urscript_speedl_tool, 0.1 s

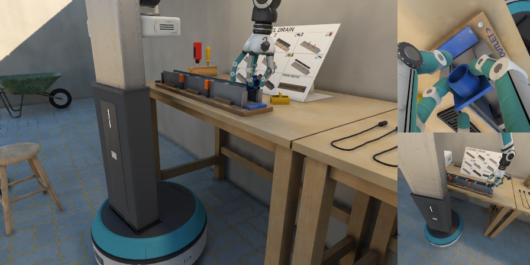R 189 137 900, -8 100 3, -54 -7 84, 103, tips 0 -35 146, 21 -5 149, 43 58 149, -42 58 150, -22 -7 150. Base. Camera 1100, 0 34 94, 100 1 0

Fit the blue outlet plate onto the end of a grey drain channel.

speedl(in_tool([0.009, 0.007, 0.003, 0.00, 0.00, 0.00]), a=5)
rq_move(88)
set_thumb([0.000, 0.000, 0.000])
set_index([0.000, 0.000, 0.000])
set_middle([0.000, 0.000, 0.000])
set_ring([0.000, 0.000, 0.000])
set_little([0.000, 0.000, 0.000])
set_base([0.000, 0.000, 0.00])
